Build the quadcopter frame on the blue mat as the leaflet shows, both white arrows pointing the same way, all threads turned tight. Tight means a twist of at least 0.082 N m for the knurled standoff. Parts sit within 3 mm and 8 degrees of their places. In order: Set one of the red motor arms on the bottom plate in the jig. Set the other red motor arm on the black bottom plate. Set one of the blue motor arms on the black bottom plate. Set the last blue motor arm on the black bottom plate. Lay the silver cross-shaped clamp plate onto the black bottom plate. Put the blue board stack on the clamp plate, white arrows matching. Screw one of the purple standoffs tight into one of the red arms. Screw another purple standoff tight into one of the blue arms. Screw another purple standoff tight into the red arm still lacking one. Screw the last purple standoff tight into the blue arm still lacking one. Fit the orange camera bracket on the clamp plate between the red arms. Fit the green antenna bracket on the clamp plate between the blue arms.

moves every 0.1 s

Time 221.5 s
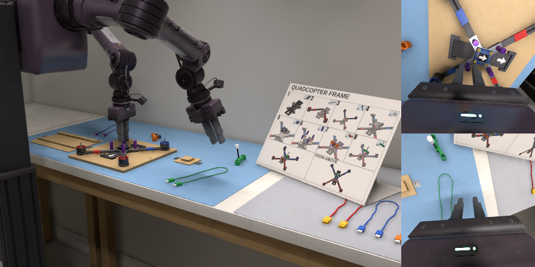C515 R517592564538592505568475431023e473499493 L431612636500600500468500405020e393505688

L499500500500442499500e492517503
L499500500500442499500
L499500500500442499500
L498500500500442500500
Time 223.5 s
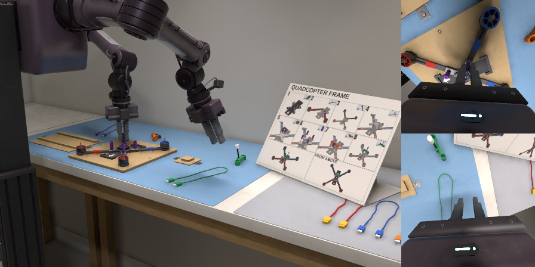C515 R517593564538592505568475431023e473499493 L431612636500600501594499535011e390511689

L500500500500558501500
L500500500500558501500e512481494
L500499499500558500500
L500499499500558500500
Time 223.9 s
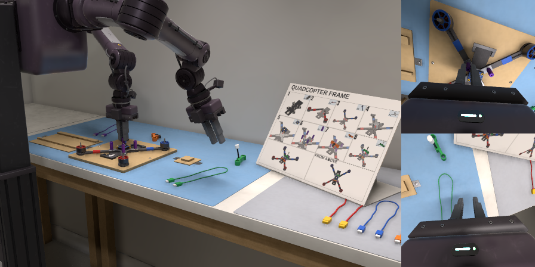C515 R517593564538592505568475431023e473499493 L431612636500600501587500450011e394503687

L500499499500558500500e511480492
L500499499500558500500
L500499499500558500500
L500499499500558501500
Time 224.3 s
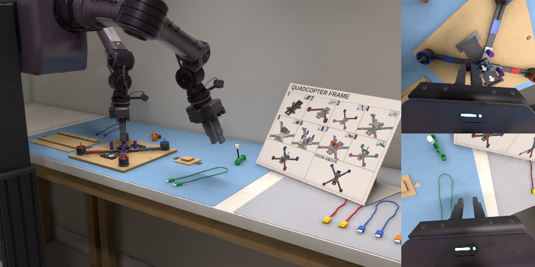C515 R517592564538592505568475431023e473499493 L431612636500600500517500401011e399495684

L500499499500558501500e506492494
L499499499500558500500e501498499
L499499499500558500500e500501500
L499499500500558500500e501498499
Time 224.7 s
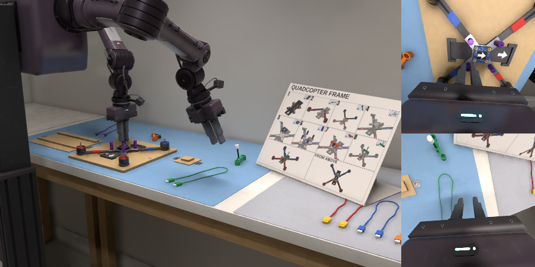C515 R518593564538592505568475431023e473499493 L431612636500600500434500425011e400493683

L499499500500558500500e501499499
L499499500500558501500e501500499
L499499499500559501500e501500499
L499499500500559501500e501500499
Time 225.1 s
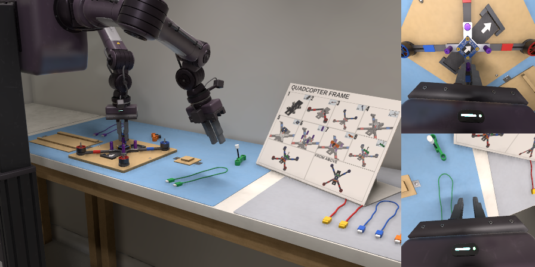C515 R517592564538592505568475431023e473499493 L431612636500600501400500503011e400492682

L499499500500558501500
L499499500500558501500
L499499500500554501500
L499499500500533500500
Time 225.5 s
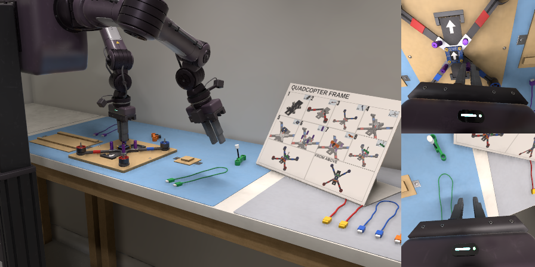C515 R518592564538592505568475431023e473499493 L430612636500600500433500575011e403487678

L499499500500512500500
hold
hold
L499499500500499500510
L499499500500499500509
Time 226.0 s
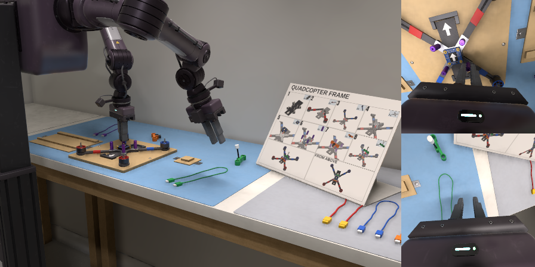C515 R517592564538592505568475431023e473499493 L430612636500600500437500578011e404486678

hold
hold
hold
hold
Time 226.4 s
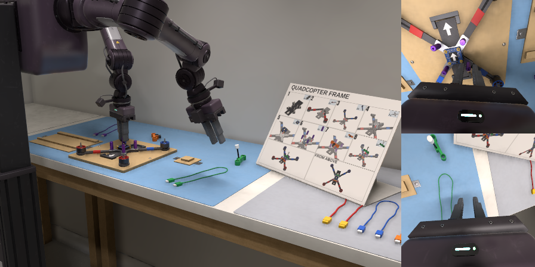C515 R518593564538592505568475431023e473499493 L431612636500600500437500577020e404486678

L499500500500496500500
L499500500500476500500
L498499500500454499500
L497499500500444499500
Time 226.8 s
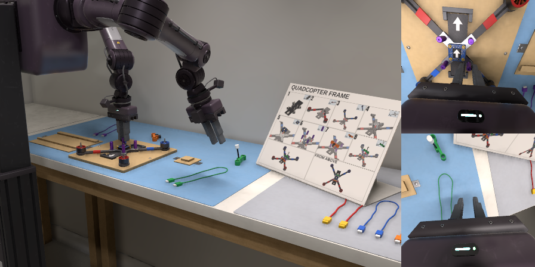C515 R518593564538592505568475431023e473499493 L431612636500600500413500550020e402489680

L498500500500442499500
L499500499500442500500
L499500499500442500500
L499500500500442499500
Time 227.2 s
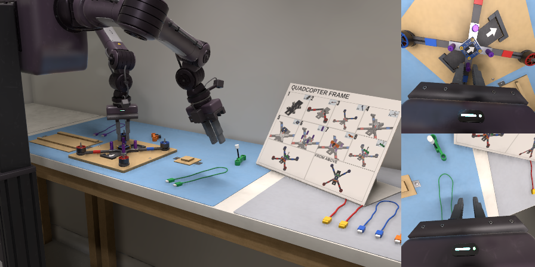C515 R517592564538592505568475431023e473499493 L431612636500600500403500475020e397498685

L498500500500442499500
L498500500500442499500
L499499500500442499500
L499499500500442500500
